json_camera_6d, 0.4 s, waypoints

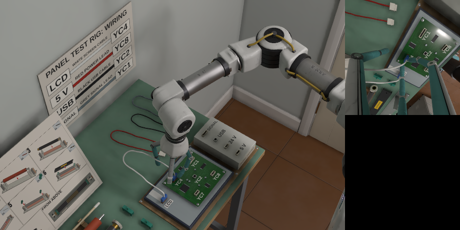R -4 180 1615, -6 60 80, 80 51 -32, 54, tips 0 -51 199, 7 24 202, -22 11 200. Base. Camera 1437, 0 -63 -78
{"arm": {"position": [-0.004, 0.180, 1.615], "rotation": [0.599, -0.618, 0.509, 0.799, 0.508, -0.322], "gripper": 0.054, "thumb": [0.000, -0.051, 0.199], "index": [0.007, 0.024, 0.202], "middle": [-0.022, 0.011, 0.200]}, "base": [0.000, 0.000, 0.000]}

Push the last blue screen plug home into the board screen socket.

{"arm": {"position": [-0.004, 0.180, 1.615], "rotation": [0.600, -0.618, 0.508, 0.798, 0.510, -0.323], "gripper": 0.055, "thumb": [0.000, -0.052, 0.200], "index": [0.000, 0.027, 0.202], "middle": [-0.022, 0.011, 0.200]}, "base": [0.000, 0.000, 0.000]}
